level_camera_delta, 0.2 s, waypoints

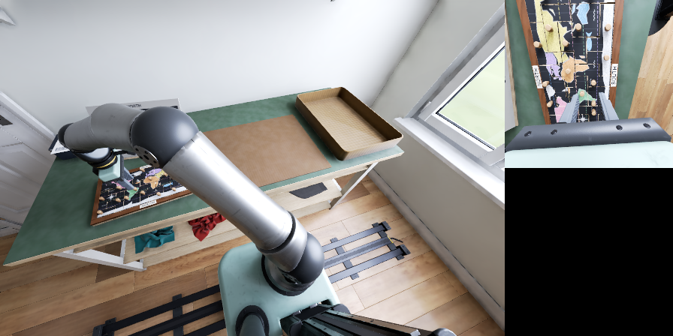R -456 533 329, 0 100 0, 43 0 -90, 37. Base. Camera 631, 0 80 59, 100 0 0

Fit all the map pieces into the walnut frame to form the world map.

R524461489500500500507 B500500500
